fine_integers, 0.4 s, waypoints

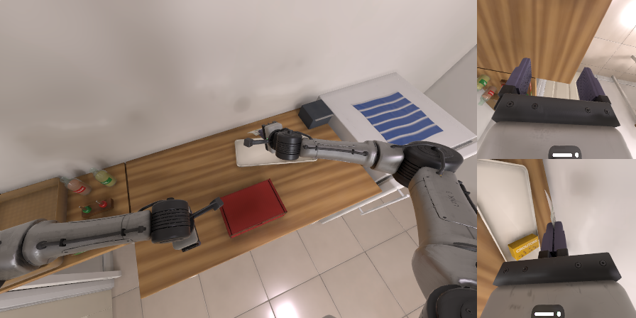R 589 -284 194, 80 -1 -59, 59 -1 80, 0. L 354 73 204, 8 0 -100, -100 1 -8, 80. Base. Camera 221 -25 764, 45 -19 -87, -38 -92 0
58862,-28448,19432,16701,16469,8316,32,35400,7284,20410,-21680,21946,-786,7970,0,0,0

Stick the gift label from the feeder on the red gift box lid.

60262,-14456,18502,17135,16853,7902,0,35412,7275,20394,-21684,21950,-795,7970,3,0,0
